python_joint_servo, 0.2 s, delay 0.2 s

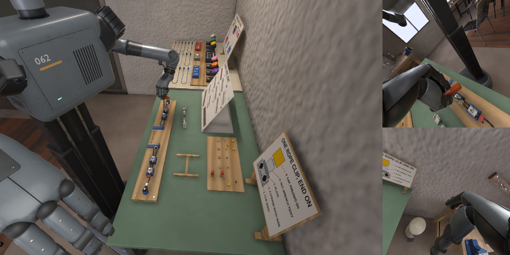R joints 27 50 8 138 55 -115 40, 477 -283 532, 0 0 -100, 100 0 0, 96, tips 17 -13 122, 29 106 123, 6 107 125, -18 107 121. L joints -57 33 36 118 89 -97 -116, 83 467 163, 0 0 -100, -2 100 0, 9, tips 17 -33 123, 25 -59 124, 6 -59 124, -13 -42 57. Torso joints 863. Base. Camera 671 -299 794, -34 65 -68, 88 47 2
right.servo_j([0.463, 0.881, 0.132, 2.403, 0.955, -2.010, 0.697])
right.gripper.move(0.096)
right.move_thumb(0.017, -0.013, 0.122)
right.move_index(0.029, 0.106, 0.123)
right.move_middle(0.006, 0.107, 0.125)
right.move_ring(-0.018, 0.107, 0.121)
left.servo_j([-1.000, 0.570, 0.620, 2.066, 1.549, -1.693, -2.020])
left.gripper.move(0.009)
left.move_thumb(0.017, -0.033, 0.123)
left.move_index(0.025, -0.059, 0.124)
left.move_middle(0.006, -0.059, 0.124)
left.move_ring(-0.013, -0.042, 0.057)
torso.move(0.863)
base.move(0.000, 0.000, 0.000)

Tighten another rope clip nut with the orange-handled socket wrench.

left.servo_j([-1.012, 0.432, 0.679, 2.107, 1.548, -1.617, -1.826])
left.gripper.move(0.000)
left.move_thumb(0.018, -0.045, 0.119)
left.move_index(0.024, -0.053, 0.122)
left.move_middle(0.006, -0.053, 0.121)
